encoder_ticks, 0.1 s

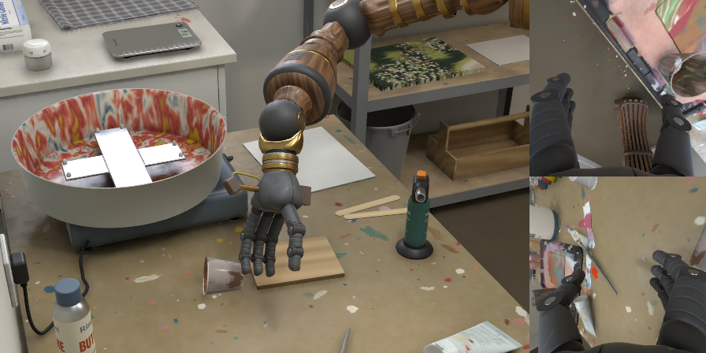R joints -10 67 97 -101 42 -53, 563 -501 115, 63 23 -74, -40 -72 -57, 99, tips 0 -59 145, 23 58 147, 0 57 147, -23 58 147. L joints 53 0 62 0 -115 90, 698 238 176, 0 0 -100, 0 -100 0, 126, tips 0 76 145, 23 -74 147, 0 -74 147, -23 -74 147. Torso joints 734. Camera 1559 -49 924, -78 -37 -51, -42 91 -1
1936,2806,3153,904,2529,1445,99,0,-59,145,23,58,147,0,57,147,-23,58,147,2648,2050,2754,2049,742,3072,126,0,76,145,23,-74,147,0,-74,147,-23,-74,147,734

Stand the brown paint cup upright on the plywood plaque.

2055,2751,3093,856,2727,1527,100,0,-60,145,23,58,147,0,58,147,-23,58,147,2652,2047,2745,2047,746,3071,126,0,76,145,23,-74,147,0,-74,147,-23,-74,147,734
